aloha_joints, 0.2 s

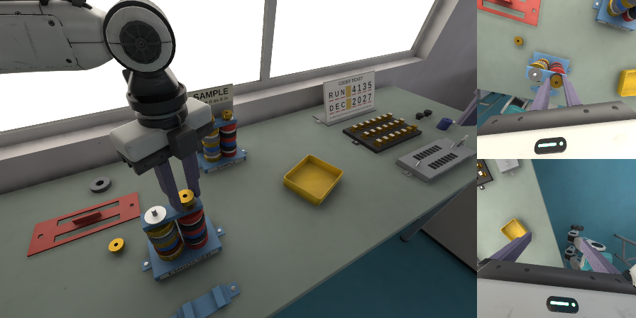R joints 158 68 -121 107 -58 115 -49, 328 -367 1172, 0 0 -100, -100 3 0, 128. L joints 114 26 -98 104 111 -88 -59, 403 73 1025, 0 0 -100, 70 -71 0, 31. Torso joints 352. Base. Head -4 41. Camera 154 -6 1329, 75 -6 -66, -8 -100 0
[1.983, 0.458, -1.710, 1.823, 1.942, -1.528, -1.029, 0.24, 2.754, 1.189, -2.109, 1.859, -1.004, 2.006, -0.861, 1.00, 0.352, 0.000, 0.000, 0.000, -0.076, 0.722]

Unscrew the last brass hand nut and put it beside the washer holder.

[2.035, 0.453, -1.765, 1.822, 1.981, -1.488, -0.533, 0.16, 2.755, 1.186, -2.107, 1.854, -1.002, 2.009, -0.862, 1.00, 0.350, 0.000, 0.000, 0.000, -0.076, 0.722]
